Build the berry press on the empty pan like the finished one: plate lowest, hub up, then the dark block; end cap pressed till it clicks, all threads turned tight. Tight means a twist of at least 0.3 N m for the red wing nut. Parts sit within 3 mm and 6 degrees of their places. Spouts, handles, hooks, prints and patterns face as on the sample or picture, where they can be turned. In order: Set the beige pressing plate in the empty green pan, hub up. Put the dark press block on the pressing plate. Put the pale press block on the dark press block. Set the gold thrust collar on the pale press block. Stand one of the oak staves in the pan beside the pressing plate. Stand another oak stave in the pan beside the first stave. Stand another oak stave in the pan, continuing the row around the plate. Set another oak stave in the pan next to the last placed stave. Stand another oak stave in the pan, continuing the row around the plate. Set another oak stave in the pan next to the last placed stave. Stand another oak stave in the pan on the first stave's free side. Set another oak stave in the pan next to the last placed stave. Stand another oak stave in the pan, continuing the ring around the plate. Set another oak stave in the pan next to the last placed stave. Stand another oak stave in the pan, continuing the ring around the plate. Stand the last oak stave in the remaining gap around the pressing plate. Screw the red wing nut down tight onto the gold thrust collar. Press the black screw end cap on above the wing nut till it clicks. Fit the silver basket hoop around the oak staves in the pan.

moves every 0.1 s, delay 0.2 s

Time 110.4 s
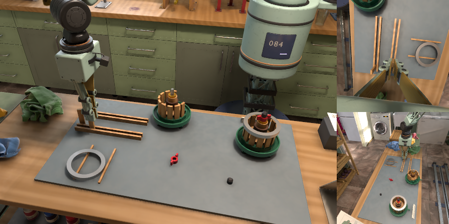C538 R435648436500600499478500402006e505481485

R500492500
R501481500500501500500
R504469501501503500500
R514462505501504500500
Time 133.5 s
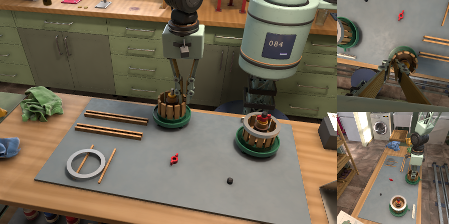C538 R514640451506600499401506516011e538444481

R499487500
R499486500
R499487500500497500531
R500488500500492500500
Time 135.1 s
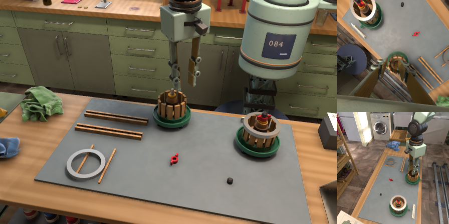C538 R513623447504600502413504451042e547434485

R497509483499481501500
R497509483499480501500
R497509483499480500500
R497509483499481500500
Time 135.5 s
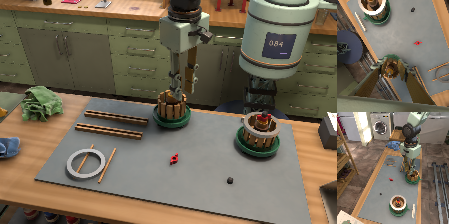C538 R512626440503600503430504429042e547438480

R497508484499481501500
R498508484499481501500
R498509483499481501500
R497510483499481500500
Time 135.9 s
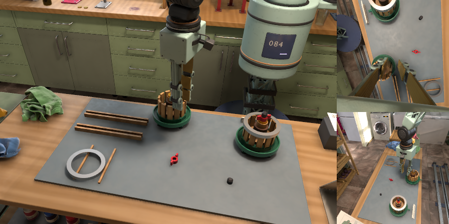C538 R510630433502600504453504412042e546443475

R497509483499481500500
R497508484498480500500
R497508484498480500500
R497508484499481500500
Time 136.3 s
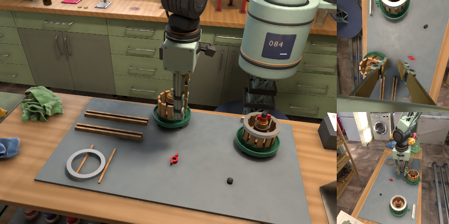C538 R509634426501600504480504402042e546447470

R498508483499481501500
R498509482499481501500
R497509483499481500500
R496509483499481500500
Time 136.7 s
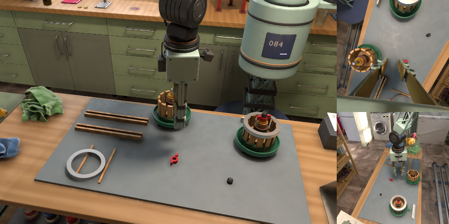C538 R508637420501600503505503400042e546452466

R497509484498480500500
R498509483498480500500
R497509484499481500500
R497508483499481500500
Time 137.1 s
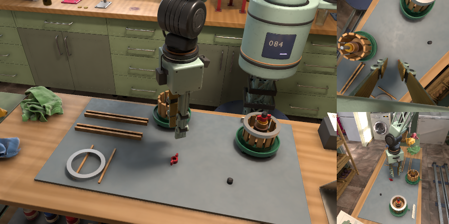C538 R507641412500600502536502407042e545457462

R498509484499481500500
R497509484499481500500
R498511487499480500500
R498514492498480500500
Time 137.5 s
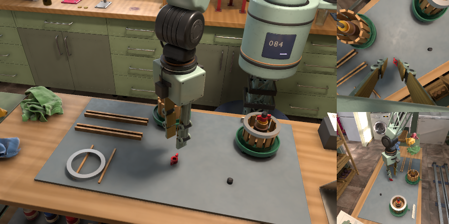C538 R506644406500600502558501419042e545462458

R500516497498482500500
R499514499499485500500
R500512500499489500500
R500510501499493500500
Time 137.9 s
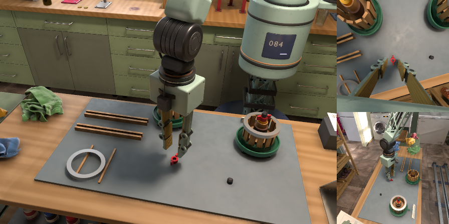C538 R505650402500600501581500441042e543468455

R500511501499496501500
R500516499
R500518499500500500500
R500513500
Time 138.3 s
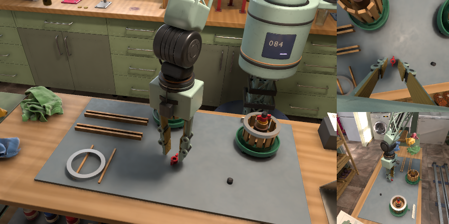C538 R505654402500600500587500451042e542471454

R500507501
hold
hold
hold
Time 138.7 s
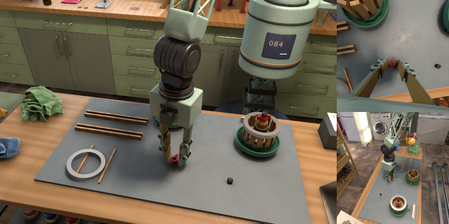C538 R505660402500600500587500452042e541475452

R500500499500500500472
hold
R500500500
hold
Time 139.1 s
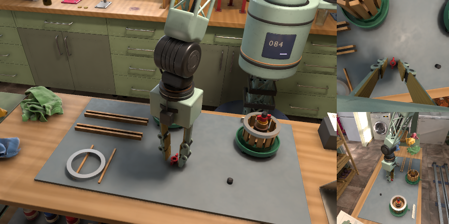C538 R505660402500600500587500452041e541475452

hold
hold
hold
R500500500500500500490
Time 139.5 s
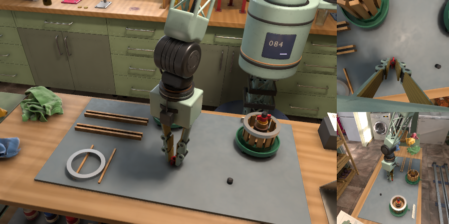C538 R505661402500600500587500452021e541475452

R500497500
R500491500
R500481502
R500470505
R500462513
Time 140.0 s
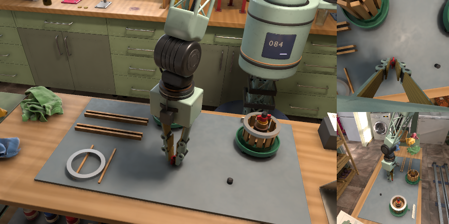C538 R505659402500600500587500452020e541474452

R499457522
R498460532
R498466541
R498473547
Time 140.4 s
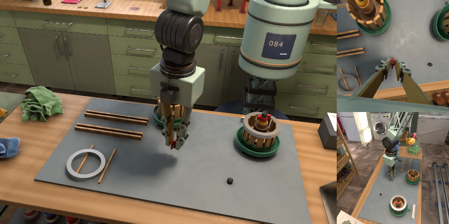C538 R505647405499600499588500452020e544461459

R498477549
R498479550
R498480550
R498480548
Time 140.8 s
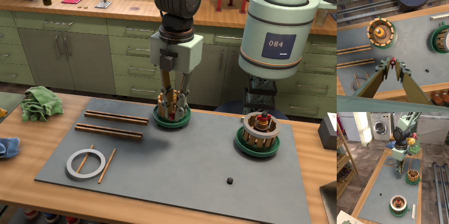C538 R504632425499600498587500451020e544446473

R498481546
R498488538
R499498527
R500506515
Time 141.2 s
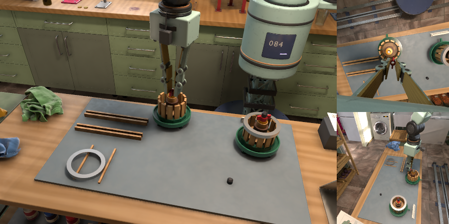C538 R504624445500600498587499452020e544435487

R500508507
R500506502
hold
hold
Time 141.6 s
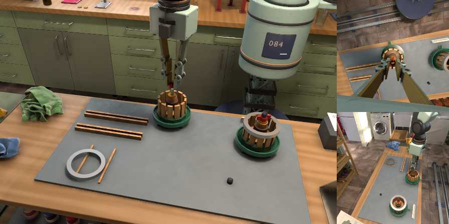C538 R503624453500600500587499452020e542434490

hold
hold
hold
R500503501
R500506501
